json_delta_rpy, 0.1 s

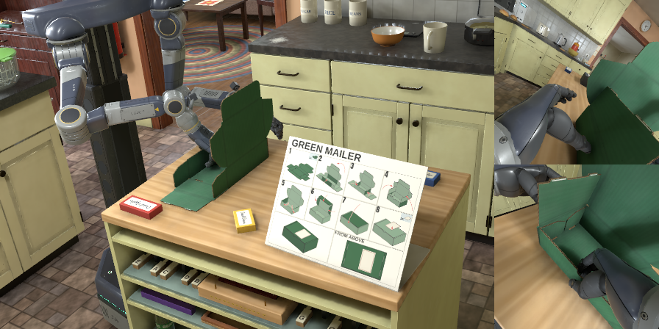R 490 -34 20, -28 7 -96, 85 49 -21, 0, tips 18 41 123, 21 54 124, 3 50 123, -11 45 119, -27 53 109. L 563 136 63, 55 -78 -29, -83 -53 -15, 96, tips 10 8 124, 21 -104 125, 4 -104 125, -13 -105 122, -28 -103 103. Base. Camera 1815 -1149 885, -64 62 -46, 73 68 -9

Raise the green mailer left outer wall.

{"left": {"position": {"x": -0.9, "y": -0.8, "z": 0.3}, "rotation": {"roll": 0.6, "pitch": -0.2, "yaw": 0.0}, "grip": 0.95, "thumb": {"thumb_x": -3.8, "thumb_y": -8.3, "thumb_z": 1.0}, "index": {"index_x": 0.0, "index_y": 6.1, "index_z": 0.5}, "middle": {"middle_x": 0.0, "middle_y": 5.6, "middle_z": 0.0}, "ring": {"ring_x": 0.0, "ring_y": 5.6, "ring_z": 0.0}, "little": {"little_x": 0.0, "little_y": 4.6, "little_z": 2.1}}}
